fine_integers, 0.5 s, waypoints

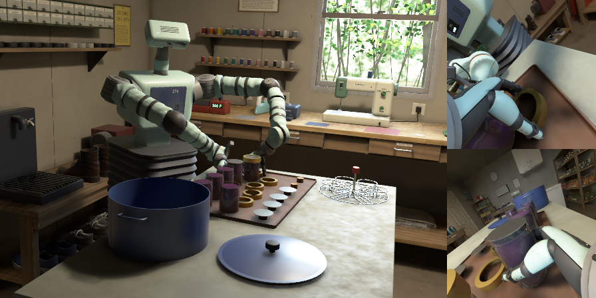R 503 62 44, 91 23 -34, 24 -97 0, 58, tips 13 2 106, 20 71 105, 5 74 105. L 433 229 19, -1 0 -100, 84 55 -1, 76, tips 13 7 104, 20 -87 105, 5 -77 106. Base. Camera 1834 -1163 571, -74 64 -23, 65 76 5
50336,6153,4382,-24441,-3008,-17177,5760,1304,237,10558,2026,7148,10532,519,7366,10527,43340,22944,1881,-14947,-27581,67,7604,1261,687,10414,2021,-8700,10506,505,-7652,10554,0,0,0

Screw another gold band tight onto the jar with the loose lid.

50338,6136,4383,-24437,-2985,-17150,4243,1427,2378,10568,1917,5688,10433,461,5881,10228,43389,22972,2915,-14945,-27584,67,5180,1380,-2485,10484,1898,-7235,10769,504,-6073,10304,4,-7,-2
